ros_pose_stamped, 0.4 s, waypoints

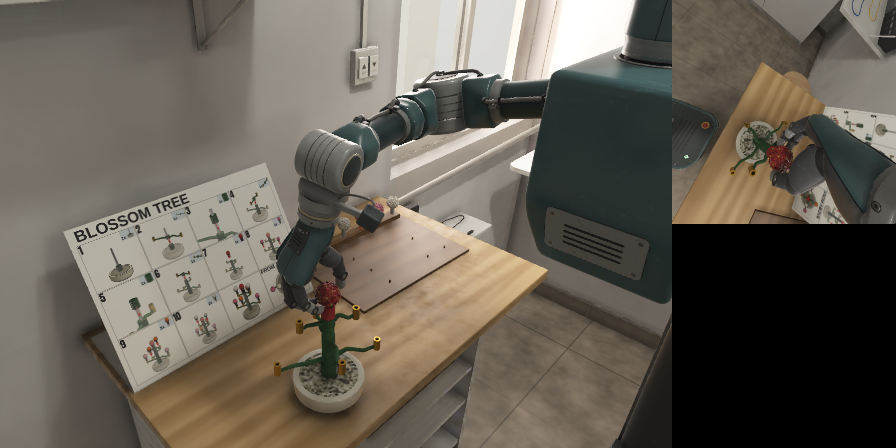R 356 185 215, -1 -47 -88, 19 87 -46, 36, tips 14 21 124, 24 71 126, 6 72 125, -10 42 59, -22 40 54. Camera -97 619 703, 61 -61 -50, -70 -71 1
pose: {position: {x: 0.3565, y: 0.1845, z: 0.2153}, orientation: {x: 0.096, y: 0.966, z: -0.241, w: 0.020}}
gripper: {position: 0.0355}
thumb: {thumb_x: 0.0144, thumb_y: 0.0209, thumb_z: 0.1244}
index: {index_x: 0.0237, index_y: 0.0712, index_z: 0.1255}
middle: {middle_x: 0.0058, middle_y: 0.0717, middle_z: 0.1251}
ring: {ring_x: -0.0098, ring_y: 0.0416, ring_z: 0.0594}
little: {little_x: -0.0217, little_y: 0.0404, little_z: 0.0541}

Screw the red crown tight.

pose: {position: {x: 0.3595, y: 0.1836, z: 0.2151}, orientation: {x: 0.517, y: 0.822, z: -0.223, w: -0.088}}
gripper: {position: 0.0206}
thumb: {thumb_x: 0.0153, thumb_y: 0.0275, thumb_z: 0.1235}
index: {index_x: 0.0239, index_y: 0.0699, index_z: 0.1246}
middle: {middle_x: 0.0057, middle_y: 0.0692, middle_z: 0.1245}
ring: {ring_x: -0.0099, ring_y: 0.0410, ring_z: 0.0599}
little: {little_x: -0.0211, little_y: 0.0402, little_z: 0.0543}
